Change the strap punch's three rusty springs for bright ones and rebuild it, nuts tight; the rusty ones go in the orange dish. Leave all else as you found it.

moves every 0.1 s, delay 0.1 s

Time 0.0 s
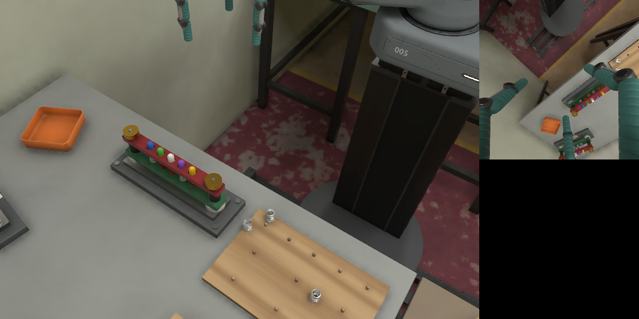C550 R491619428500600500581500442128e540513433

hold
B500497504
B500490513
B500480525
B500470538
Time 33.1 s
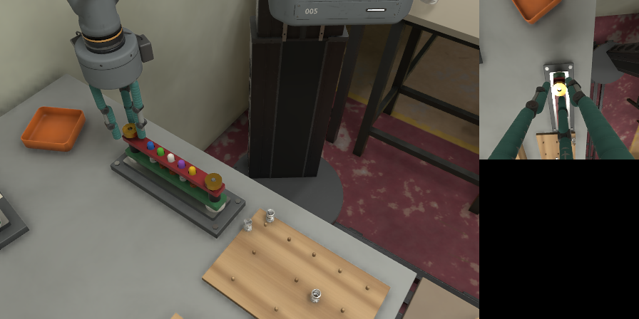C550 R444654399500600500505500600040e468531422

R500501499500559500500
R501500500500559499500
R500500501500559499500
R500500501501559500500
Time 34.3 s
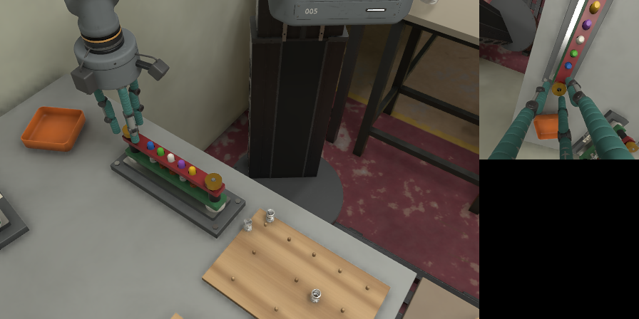C550 R444655399500600500539500408040e470531417

R500501500500559500500
R500501500501559500500
R500500500501558500500
R500500500500559500500
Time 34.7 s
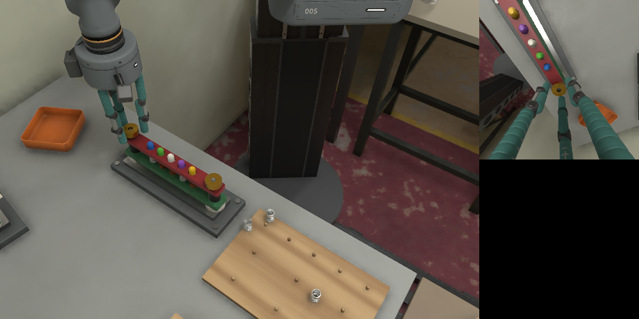C550 R444655399500600500452500412040e472532415

R500500500500558500500
R500500500501558500500
R500500500501559500500
R500500499500559500500
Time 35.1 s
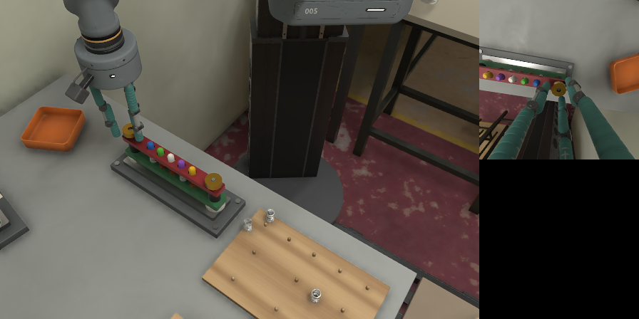C550 R444655399500600500404500471040e474532414

R500501500500559500500
R500501500501558500500
R500500500501556500500
R500500499501543501481
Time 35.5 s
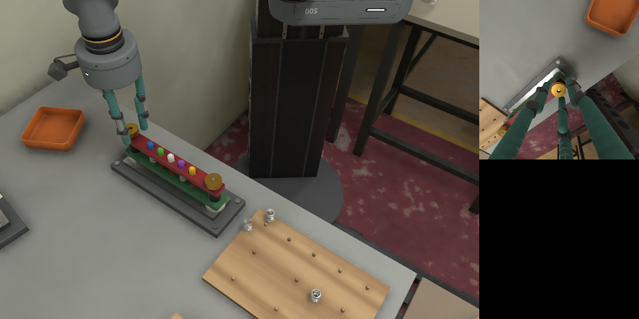C550 R444655399501600500424501565040e476534414

R501500500500522500500e500500500
R500500500500507500500
hold
hold
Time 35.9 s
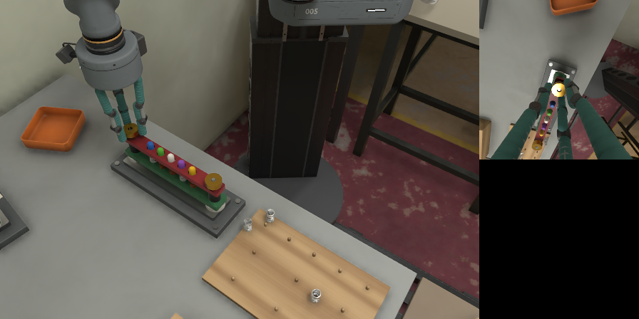C550 R444655399500600500457500590031e476534413

hold
hold
R499500500500476500500
R499500500500453500500
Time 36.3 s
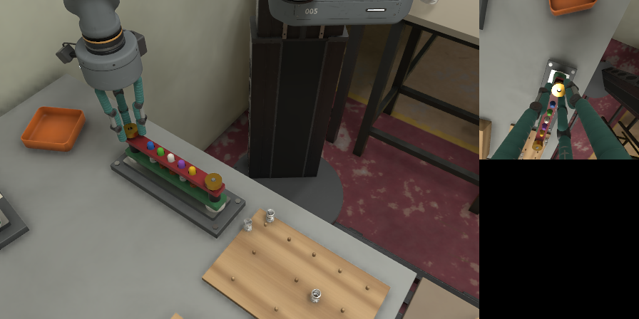C550 R444655399500600500457500590030e476534413

R499500500500443500500
R499500500500442500500
R499500500500442500500
R499500500499441500500
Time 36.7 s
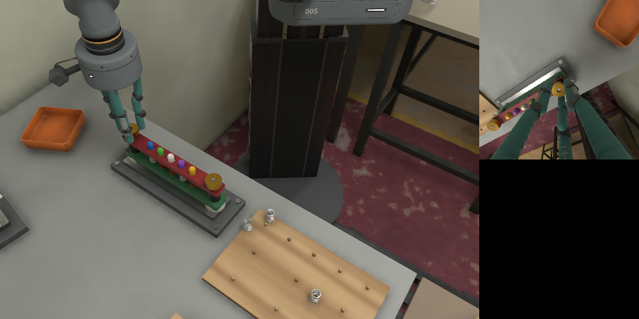C550 R444655399500600500406500533030e475533414

R499500500499441500500
R499500500500440500500
R499500500499441500500
R499500500499441500500e493497505
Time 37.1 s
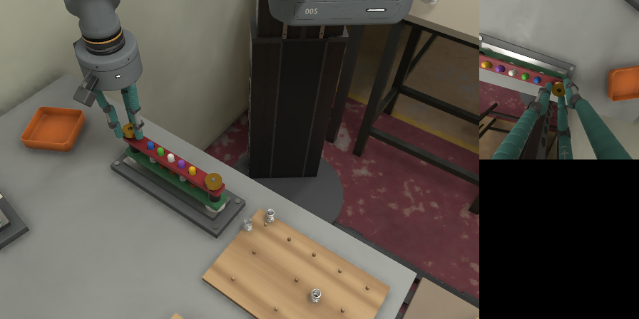C550 R444655399500600500410500457030e473532414

R499500500499441500500
R499500500499441500500
R499500500500440500500
R499500500500441500500
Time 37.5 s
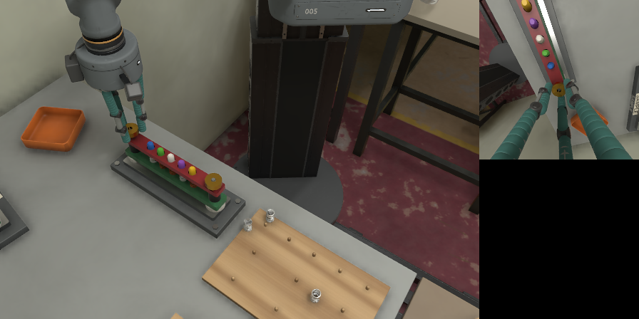C550 R444655399500600500478500402030e471531415

R499500500499441500500
R499500500500441500500
R499500500500441500500
R499500500500442499500
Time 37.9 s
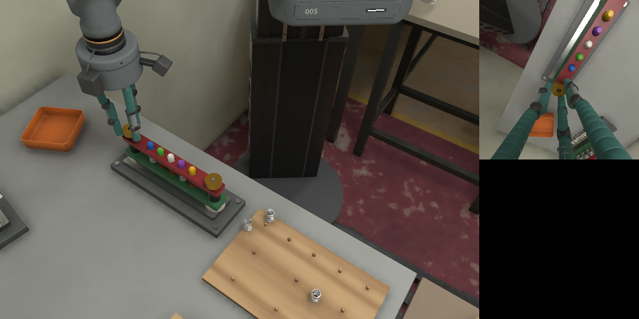C550 R444655399499600500563500422030e470531417

R499499500500442499500
R500499500500441500500
R500499501499441500500
R500499501500441500500
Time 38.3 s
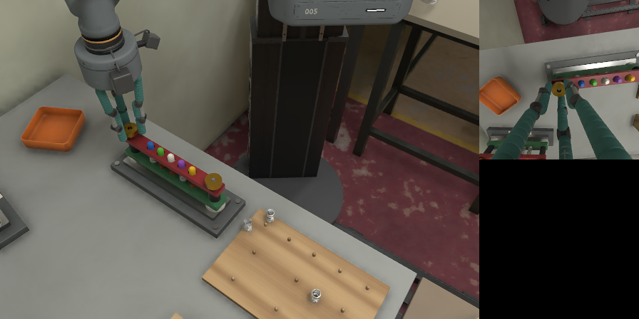C550 R444655399500600500599500511030e469531418

R500499500500441500500
R500499500500441500500
R500499500500440500500
R500499500500441500500
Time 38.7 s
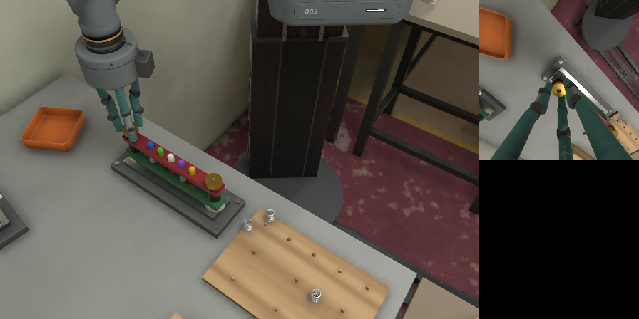C550 R444655399500600500554500584030e468531420

R500499500500442500500
R500499500500448500500
R500499500500468500500
hold
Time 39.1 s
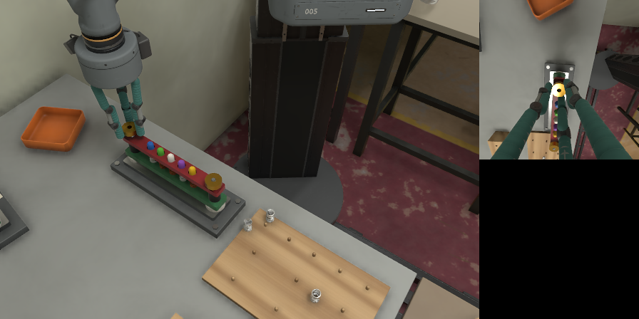C550 R444654399500600500472500596030e468531422

hold
hold
R500492501
R500485500500502500500
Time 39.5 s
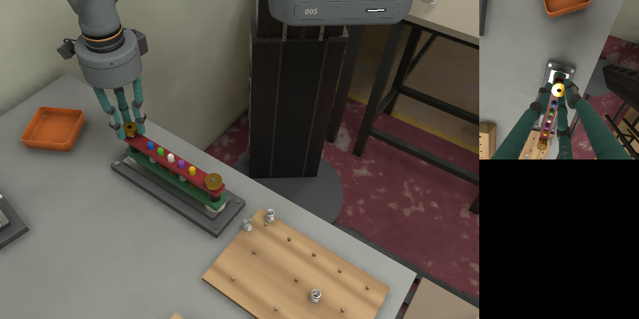C550 R444654399500600500463500593030e468531422

R500484495500512500500
R500486487500524499500
R500492478500535499500
R499499472500544500500
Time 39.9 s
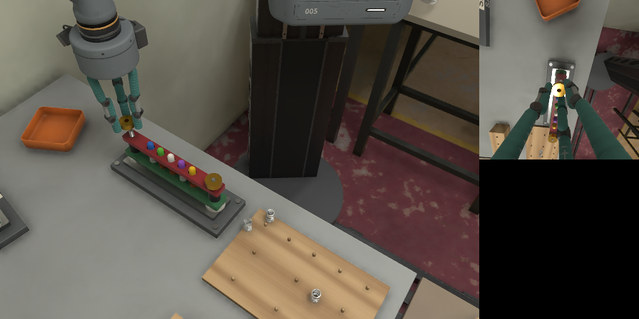C550 R444648396500600500481500598030e471528423

R499502469500548500500
R499503469500549501500
R499507471500549501500
R499512473500549500500
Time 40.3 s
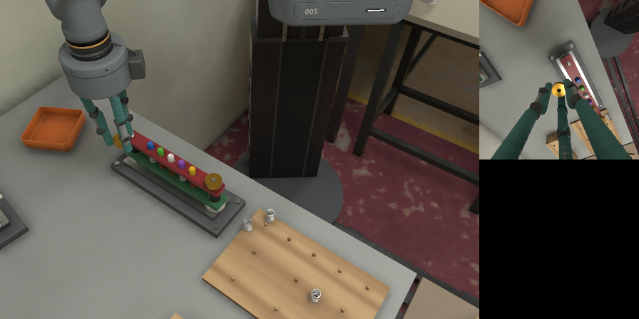C550 R443648385500600500540500592030e472532414

R499518477500548500500
R499524482500549501500
R499527487499549501500
R500529491499549501500
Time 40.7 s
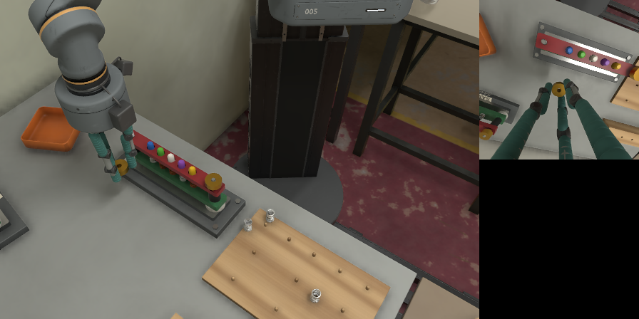C550 R443654374500600501591499541030e471540403

R500530494500549500500
R500530496500548500500
R499528497500546501500
R500526499499542501500
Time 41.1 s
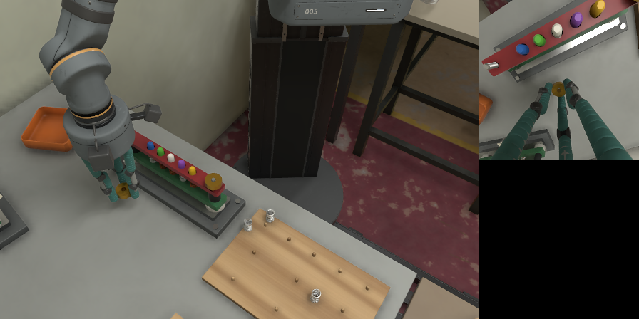C550 R443669370501600501592500461030e469549397

R500519500499528501500
R500514501500515500500
R500508500500506500500
R500504500500501500515
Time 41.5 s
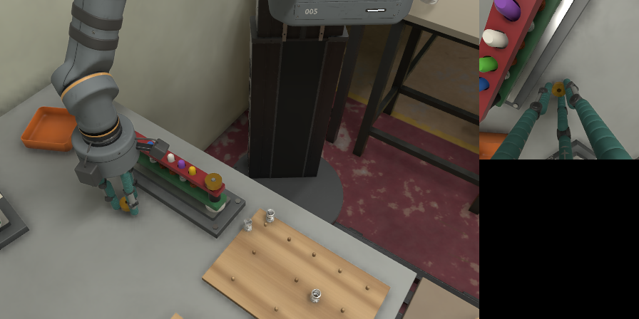C550 R443678370500600500566500424030e467556394

R500501500
R500500500500500500500
hold
hold
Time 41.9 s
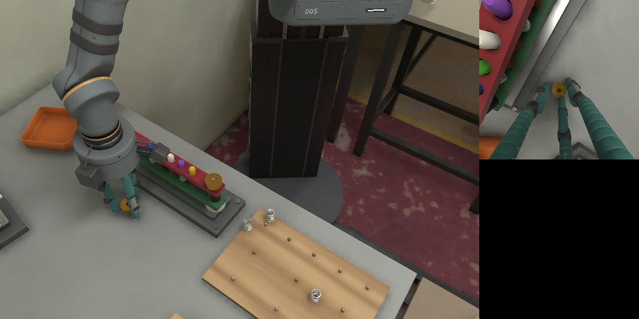C550 R443679370500600500565500424042e467557394

hold
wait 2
R500493500
R500485500500502500500
R500476500500515500500
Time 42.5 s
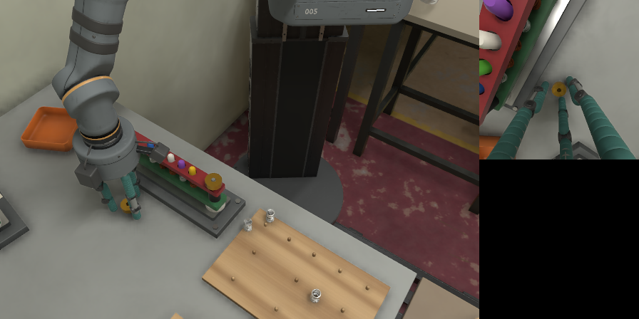C550 R443678370500600500564500424045e467556394

R502470500500530500500e507478508
R504467500500540500500
R506466500501544500500
R510466500501546499500
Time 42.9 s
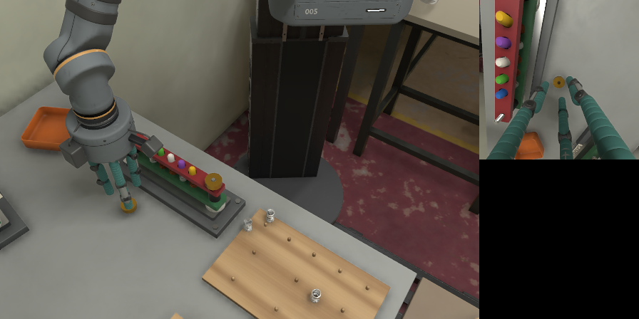C550 R444666370499600499531500405045e471546397

R516469499500547499500
R521474499500546500500
R527480499501545500500
R532488499501546500500
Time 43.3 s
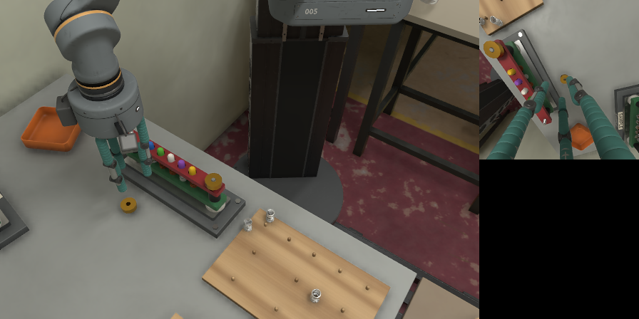C550 R450652370500600499462499408045e480536400

R534494498501546499500
R535497498501546499500
R534498499501546500500
R535498499501546500500
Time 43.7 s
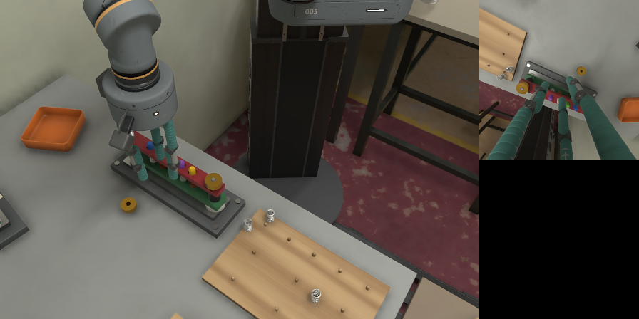C550 R465648369500600500411500454045e492531399

R536498498500546500500
R534499498500544500500
R531500499501541499500
R521504500501531499500
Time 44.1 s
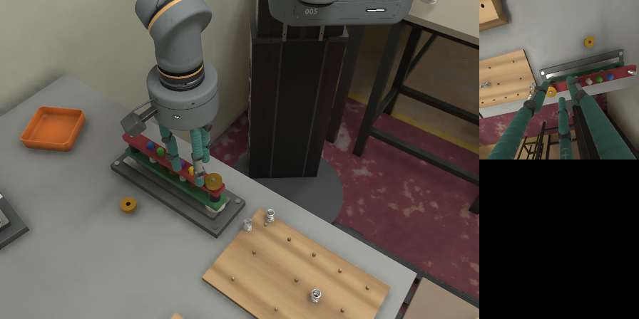C550 R480648368499600499402500521045e504528397

R512506500501521500500
R505505500500511500500
hold
R500500500
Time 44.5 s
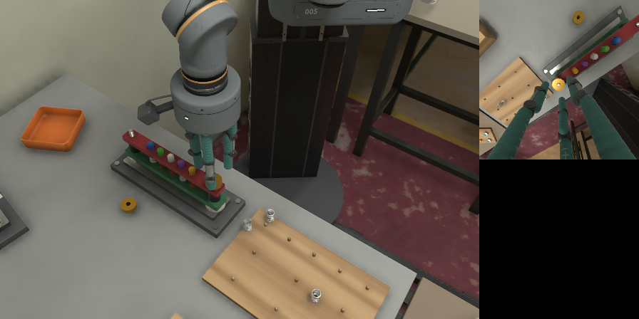C550 R486649368500600500415500553045e509528396

hold
hold
hold
R500505500500504500500
R499510499500509500500
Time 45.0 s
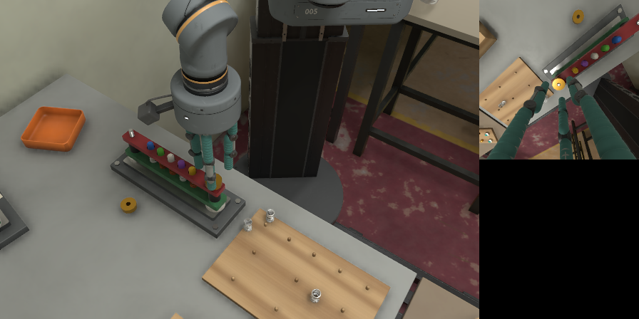C550 R486649368500600500415500553045e509528396

R499511499501509500500
R500510499500506500500
R500510500
R500509500
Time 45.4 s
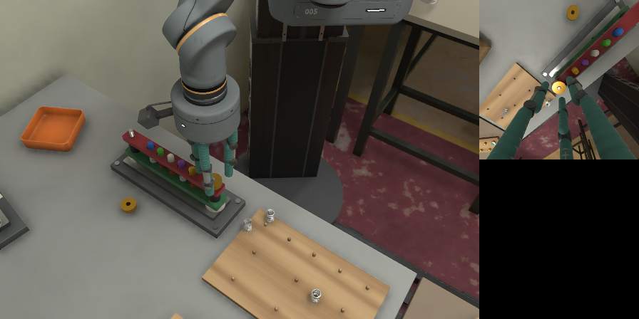C550 R486654368500600500422500562045e507531394

R500506500
hold
R500501500
R500500500500500500476
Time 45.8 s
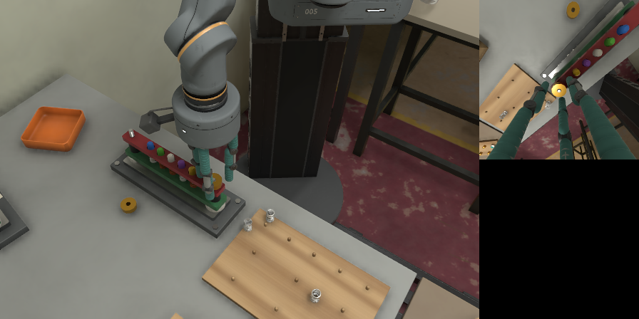C550 R486657368500600500422500562045e506533392

hold
hold
hold
hold
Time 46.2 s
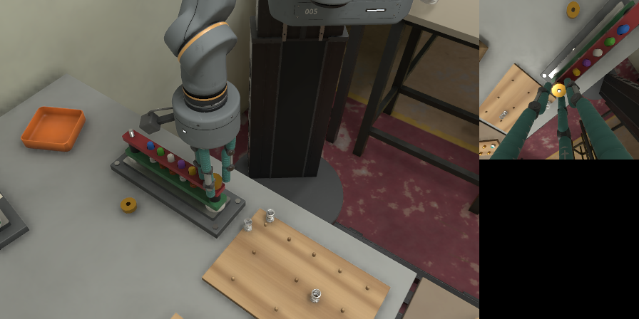C550 R486657368500600500422500562032e507533392

hold
hold
hold
hold
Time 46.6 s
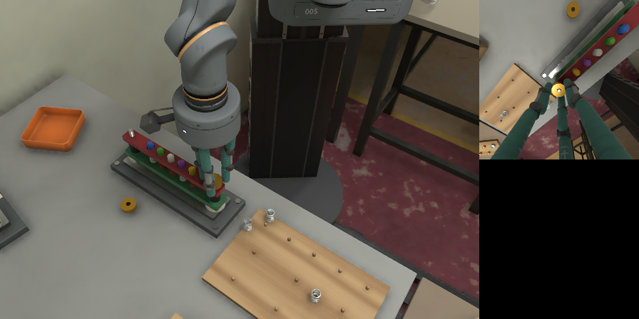C550 R486657368500600500422500562031e506533392

hold
R499500500500477500500
R499500500500453500500
R499500500500443500500
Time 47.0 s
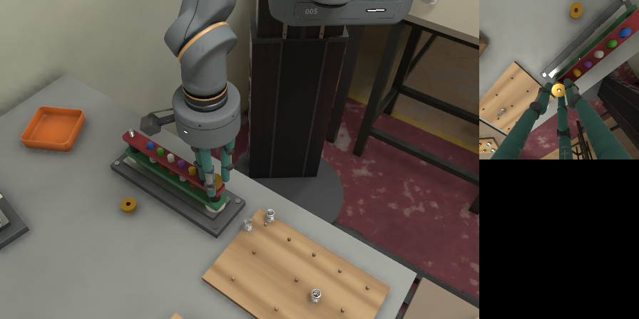C550 R486657368500600500414500551030e506533392

R499500500500441500500
R499500500500441500500
R499500500500441500500
R499500500500441500500
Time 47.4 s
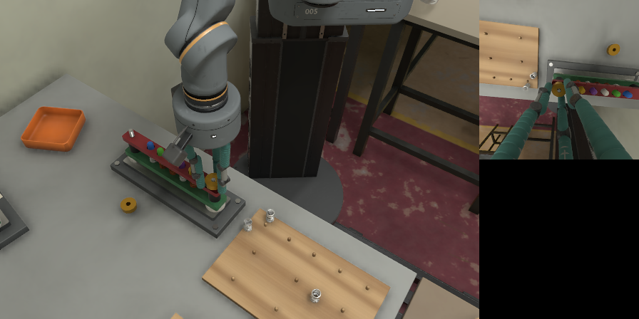C550 R486657368500600500406500467030e504532392

R499500500500441500500
R499500500500441500500
R499500500500440499500
R499500500500441499500
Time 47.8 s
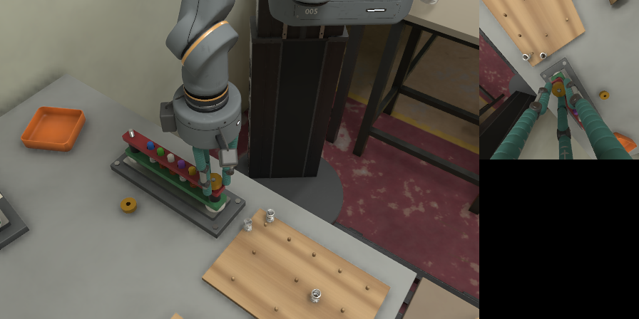C550 R486657368500600500467500406030e503531392

R499500500500441499500
R499500500500441499500
R499500500500440499500
R499500500500441499500
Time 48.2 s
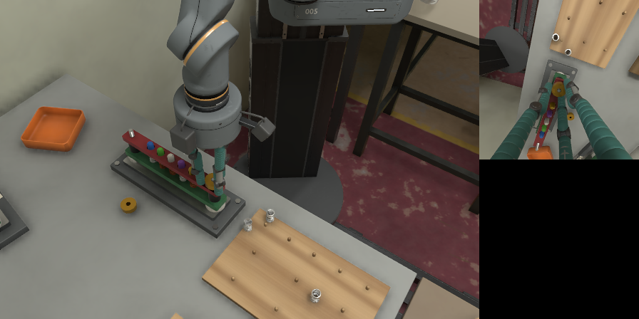C550 R486657368499600500553500415030e501531392

R499500500500441499500
R499500500500441499500
R499500501500441499500
R499500501500441499500
